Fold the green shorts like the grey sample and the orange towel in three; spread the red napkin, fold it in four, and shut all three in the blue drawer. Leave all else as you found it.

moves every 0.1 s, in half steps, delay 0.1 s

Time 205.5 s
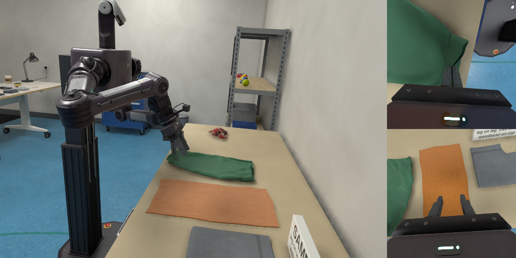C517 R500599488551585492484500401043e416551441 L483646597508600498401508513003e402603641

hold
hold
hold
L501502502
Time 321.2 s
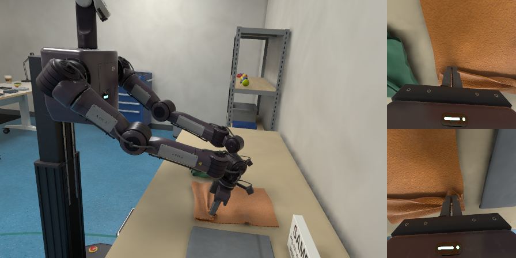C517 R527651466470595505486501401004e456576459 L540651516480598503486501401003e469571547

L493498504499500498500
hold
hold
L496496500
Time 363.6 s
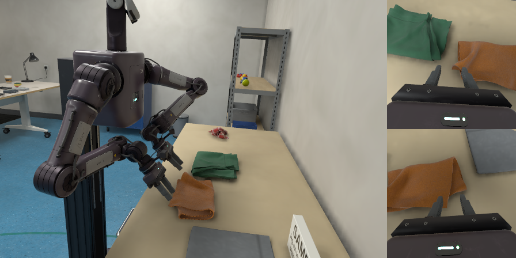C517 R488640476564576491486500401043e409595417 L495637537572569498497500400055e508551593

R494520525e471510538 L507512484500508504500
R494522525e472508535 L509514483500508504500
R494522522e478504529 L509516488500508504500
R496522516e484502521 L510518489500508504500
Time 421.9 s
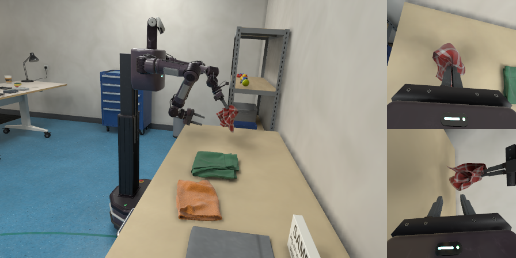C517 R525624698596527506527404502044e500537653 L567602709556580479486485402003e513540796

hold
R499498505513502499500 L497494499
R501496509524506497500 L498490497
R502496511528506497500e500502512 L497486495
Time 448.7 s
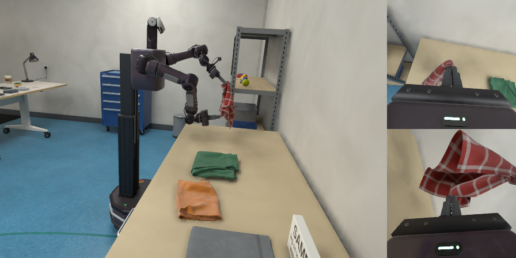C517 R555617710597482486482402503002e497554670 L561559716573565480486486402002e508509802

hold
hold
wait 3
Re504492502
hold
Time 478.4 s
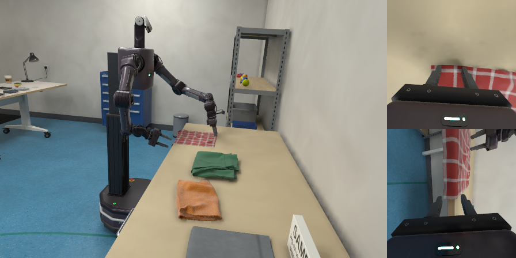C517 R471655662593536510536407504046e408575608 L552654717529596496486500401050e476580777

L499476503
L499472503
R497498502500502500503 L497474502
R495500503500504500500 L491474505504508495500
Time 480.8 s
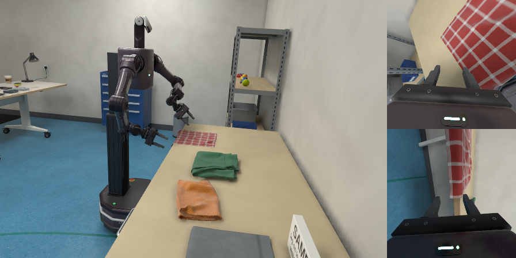C517 R465657666593536496536407498056e399584616 L504637734573568505443564448056e472577810

L452504510519522484500
L454504509519522484500
L454506509517522485500
L456508507515522486500
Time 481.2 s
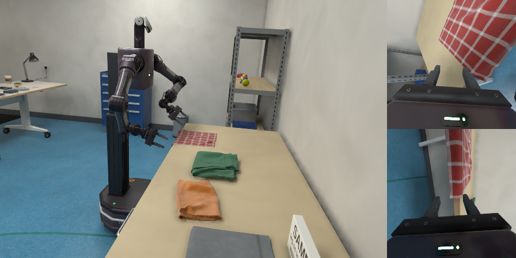C517 R465657666593536496536407498056e399584616 L493638736581559499444577468056e476574807

L456512507515520486500e497516479
L454518509515518486500
L453522507515520486500
L456526505515520486500e501512467
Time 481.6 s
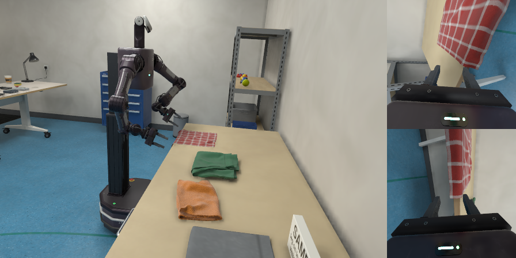C517 R465657666593536496536407498056e399584616 L484641737586550492449585486056e476576802

L458530504515520486500e509506455
L467530503515520486500e519496445
L475528501513518487500e520490439
L484530500509510492500e509498453
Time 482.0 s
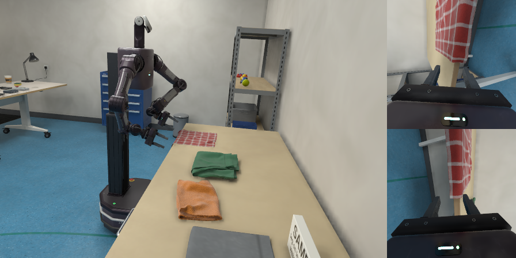C517 R465657666593536496536407498056e399584616 L476648738589542484458591504056e477578792

L488532500
L488534500
L492532498
L495520499
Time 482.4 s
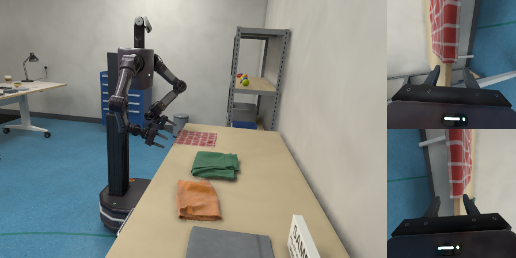C517 R465657666593536496536407498056e399584616 L473655737590540483460591508056e477579784

hold
hold
hold
R512498500498500501507e495496499 L512500497498500501507
R524498497499502503514e491494496 L525500492499500503514
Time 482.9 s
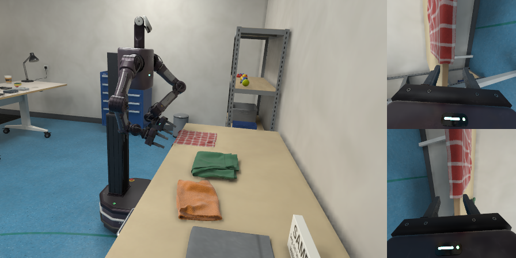C517 R465657666593536496536407498056e399584616 L473657737590541483460591508056e476580782

R526498496500502504500e489496497 L531500489
R528498497e491496496 L529502490502502503515
R530498496 L528500493
R533500497 L527500495500500500500
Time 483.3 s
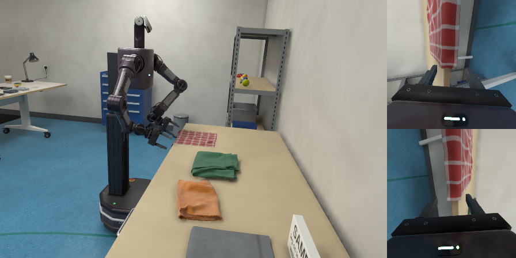C517 R471657665592538495538407498070e397583615 L479657735589543482458590508071e480577780

R533500497 L527500495
R533498497 L527500495
R526498496500500500503 L520500498
R515498498 L513498499
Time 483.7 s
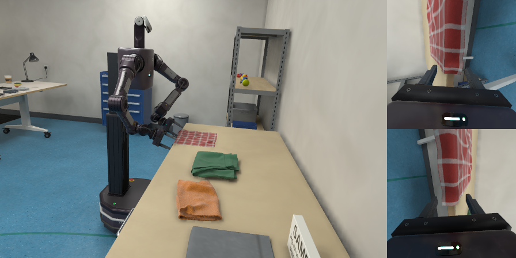C517 R478657664592538495538407498070e399583615 L486658733589543482458590508071e482573777

R505498501 L505496501
R499494503500500500496 L498494501500500500495
R497492502 L497494502
R494494501500500500490 L495494503500500500492
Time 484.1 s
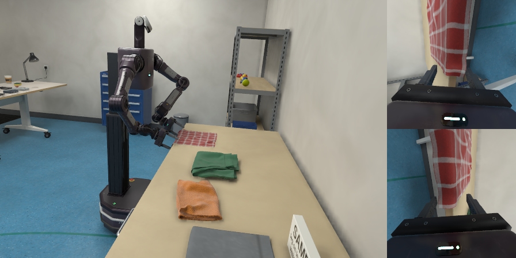C517 R481657663592538495538408498073e400583614 L488657733589543482458590508071e483572776

R494494501 L495494503
R492496502498500501493 L492496502500500500497
R490498503 L490496503
R486498504500500500497 L489496504500500500496
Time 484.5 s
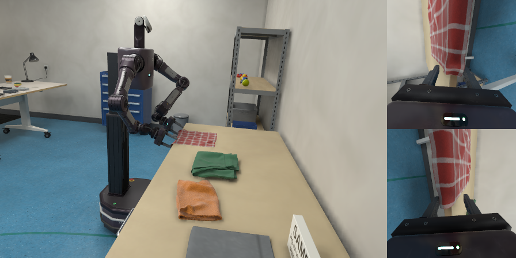C517 R480656663592538495538408498060e400582614 L487656733589543482458590508060e483572778

R484496505 L486498504
R486498504 L486498504
R492498502 L492498502
hold
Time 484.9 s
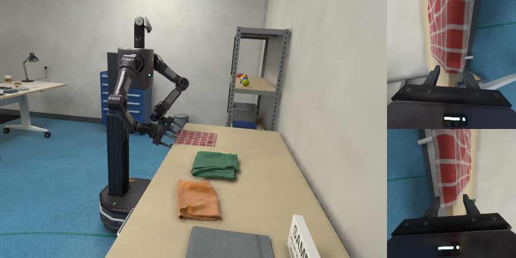C517 R477656664592539495539408498057e398582614 L484656733589543482458590509056e482573779

R498500501
hold
hold
hold
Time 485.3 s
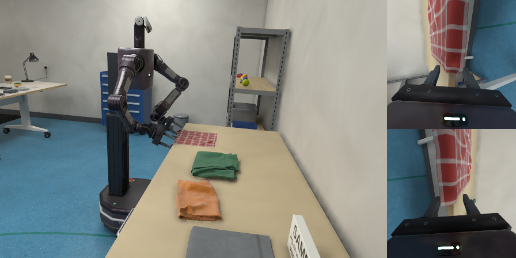C517 R477656664592539495539408498057e398582614 L484656733589543482458590509056e482573779

R493494504499500498491 L492496502499500498491
R489492504499502498482 L489494504499498498482
R487492505 L487494505
R487492505500500500471 L487494505498500501473
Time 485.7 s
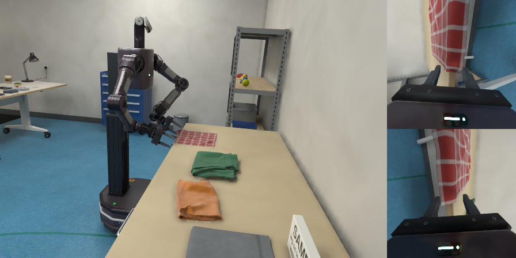C517 R475655664592538494538408498057e398582614 L483655734589542483458591508046e481574780

R488492503 L488494503
R491492501500500500474 L490494503500500500489
R492494502e487498501 L490494503
R492494502e483500503 L490494503
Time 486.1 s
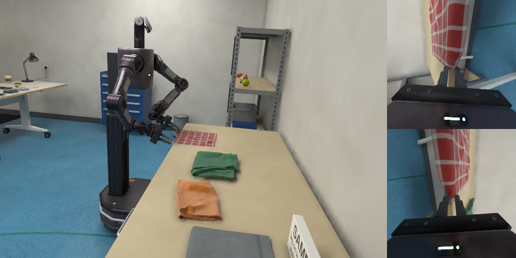C517 R473654664592538494538408498017e397581613 L481654734589543483458590508016e481575782

R493496504
hold
hold
R500498500499500498493 L498500501499500498494
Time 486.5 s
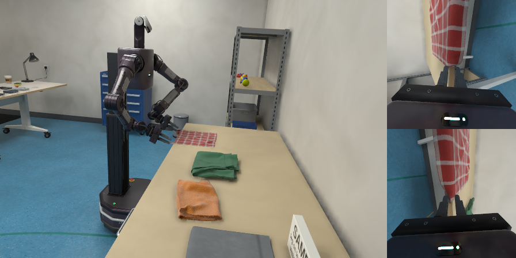C517 R472653665592538494538408498017e394581614 L480653734589543483458590508016e481575783

R498498501
L497498502500500500500
hold
hold
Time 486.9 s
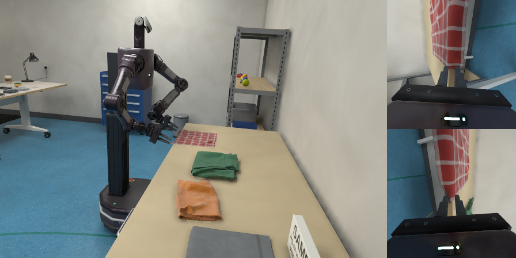C517 R472653665592538494538407498017e394581614 L479653734589542483458591508012e480575783

hold
hold
R498498501500500500497
hold
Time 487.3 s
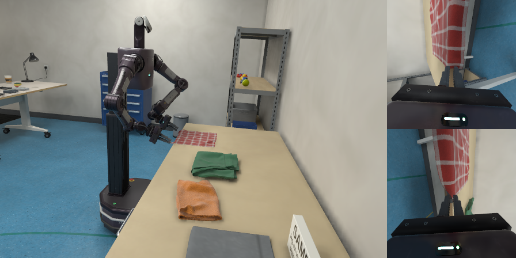C517 R472653665592538494538407498003e394581614 L479653734589543483458590508009e480575783

R498498501500500500507
hold
R499498503
hold
hold
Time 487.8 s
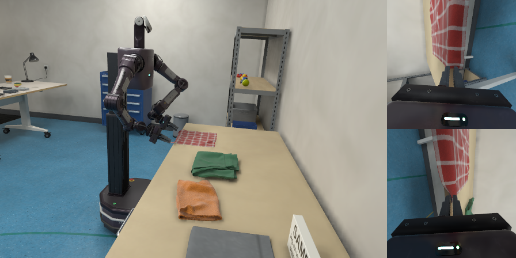C517 R472653665592538494538407498008e394581614 L479653734589543483458591508009e480575783

R498498501500500500495 L498500501500500500491
hold
L497498502
hold
hold
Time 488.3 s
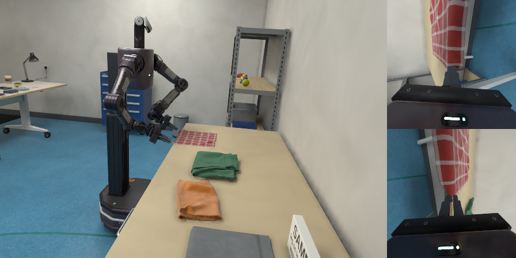C517 R472653665592538494538407498003e394581614 L479653734589543483458590508000e480575783

hold
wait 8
L497502502500500500515
L496504500500500500530
L496506500
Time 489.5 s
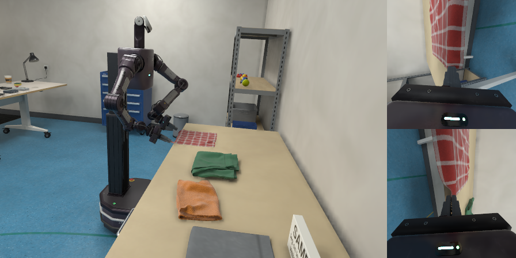C517 R472653665592538494538407498002e394581614 L479654734589543483458590508000e480576783

L496508500500500500540
L496508500500500500540
L498508501500500500539
L503510501
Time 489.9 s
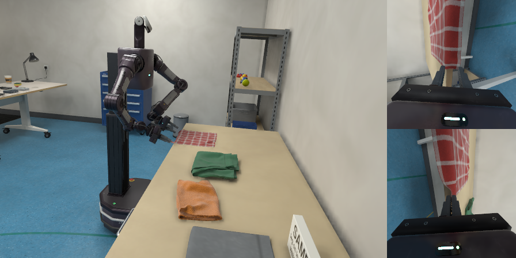C517 R472653664592538494538407498002e394581614 L478655734589543483458590508039e480577781

L506510499499500498522
L511508498
L515508498
L521504497
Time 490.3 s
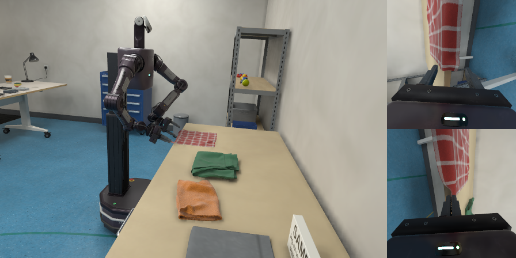C517 R472653664592538494538407498002e394581614 L481658733589542483459591508068e480577779

L526500496
L530500496
L533500497500500500504
L526498496
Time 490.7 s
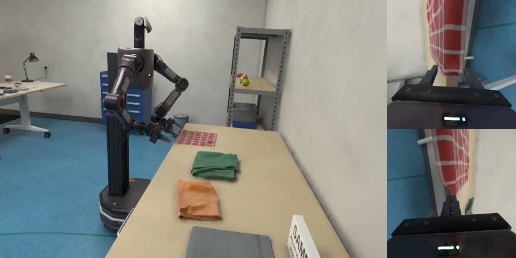C517 R472653664592538494538407498002e394581614 L487658732589542483459591508068e482573776

L518498499
L507496500500500500497
L501492502500500500494
L495490503
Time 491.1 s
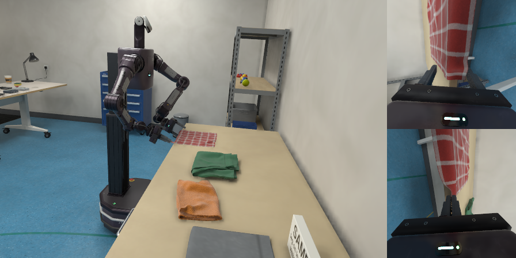C517 R472653664592538494538407498002e394581614 L490658732589542483459591508072e483571774

L492490502
L492494502
L492496502
L490496503
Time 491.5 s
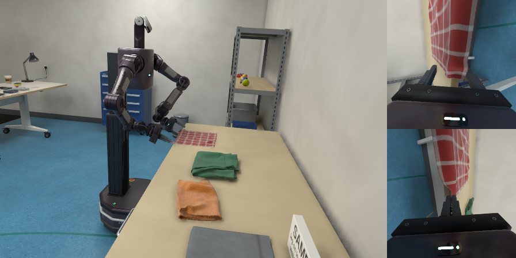C517 R472653665592538494538407498002e394581614 L489656732589542483458591508071e484570776

L489498504500500500488
L489498504
L490498503500500500493
L491498505
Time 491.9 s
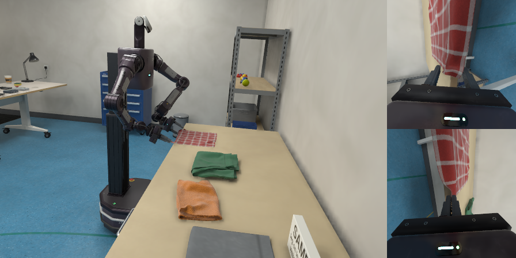C517 R472653665592538494538407498002e394581614 L487656732589542483458591508048e483572777

L491496505500500500494
L492496502
L492496502500500500493
L493496504
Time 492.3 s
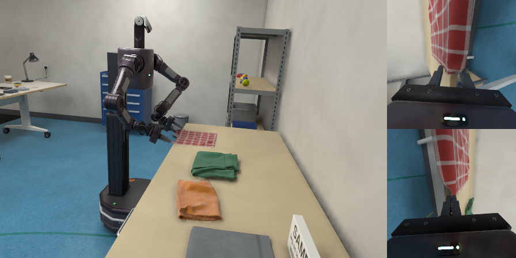C517 R472653665592538494538407498002e394581614 L486655733589543483458590508035e483572779

L493496504
hold
hold
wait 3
L501498502
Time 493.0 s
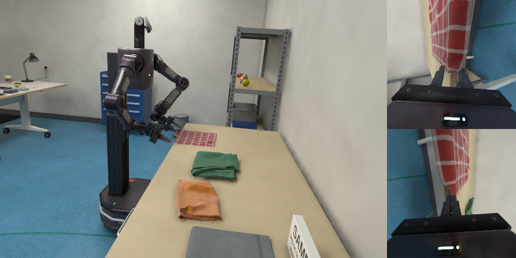C517 R472653664592538494538407498002e394581614 L485655733589543483458590508034e482573780

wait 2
L498500501
hold
L497500502499500498492
L495498503e495506503
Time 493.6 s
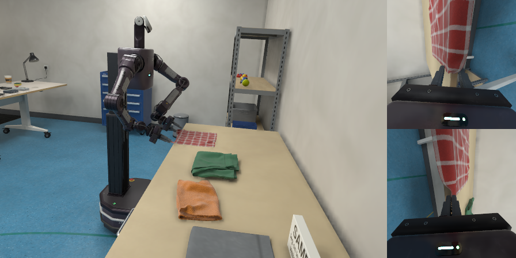C517 R472653664592538494538407498002e394581614 L485655733589543483458590508034e483572779

L492494502500500500485e495506508
L490494503e499502505
L489496504500502500479e499502503
L490496503
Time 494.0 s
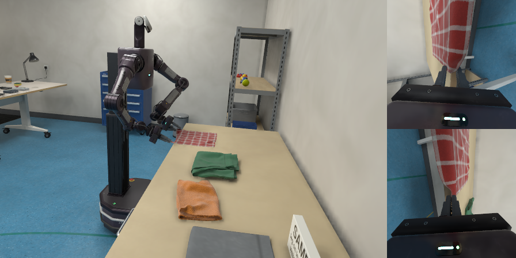C517 R472653664592538494538407498002e394581614 L484654733589542483458591508019e482573781

L492498502500500500495
L492498502
L495498503
hold
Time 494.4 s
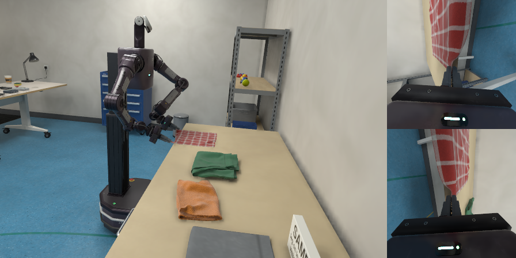C517 R472653665592538494538407498002e394581614 L482654734589543483458590509002e481574781

hold
hold
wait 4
R499484503500500504500 L499484503500500504500
R504468502502500511500 L502470503501500509500
